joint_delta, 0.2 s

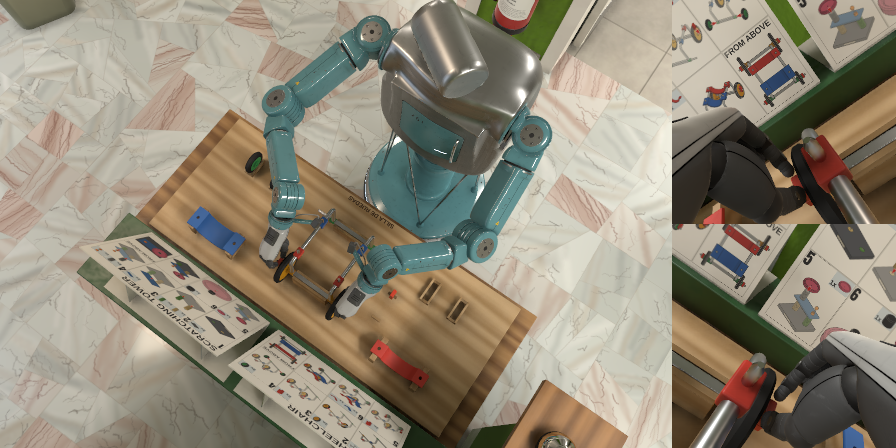R joints 82 24 -63 78 44 -73 53, 687 -127 103, 2 14 -99, 100 -6 1, 6, tips 16 32 123, 16 62 125, 7 43 68. L joints 71 9 -39 75 23 -83 40, 687 90 103, 1 -13 -99, -100 -5 -1, 4, tips 15 -33 123, 16 -62 125, 7 -42 67. Torso joints 209. Base. Camera 989 269 1808, -26 -18 -95, -59 81 1

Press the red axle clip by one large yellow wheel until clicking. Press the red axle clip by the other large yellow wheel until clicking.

R505504507505508494497511t499491501i499509501m499501503 L503504510507509495498510t500509501i499493501m500500504 B500500500
